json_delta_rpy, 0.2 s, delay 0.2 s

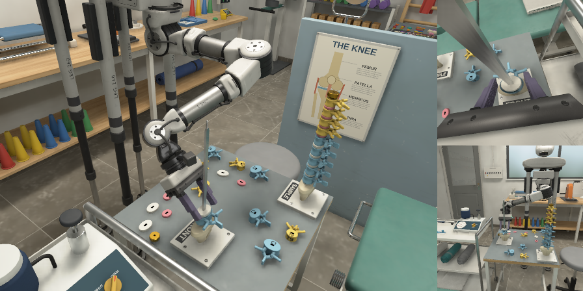R 668 -334 851, 69 0 -73, 0 -100 0, 56. Base. Camera 977 -780 1407, -44 70 -56, 83 56 5

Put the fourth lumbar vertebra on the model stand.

{"arm": {"position": {"x": -12.0, "y": -0.9, "z": 2.8}, "grip": 0.52}}
